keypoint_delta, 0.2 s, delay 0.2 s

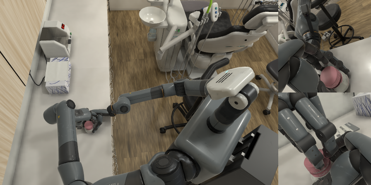R -213 1015 429, -48 47 -74, -86 -6 51, 42, tips 17 12 124, 25 69 125, 6 71 124, -14 43 56. L -213 963 423, -1 100 1, -85 0 -53, 56, tips 17 -10 124, 27 -83 125, 6 -83 125, -13 -40 67. Camera 1156, 5 84 55, 100 -6 0

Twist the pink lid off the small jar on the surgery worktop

R500500500487500507513502492t503535492i499483495m500482493r500500500 L500510502486500544518500451t500500500i500500500m500500500r500500500
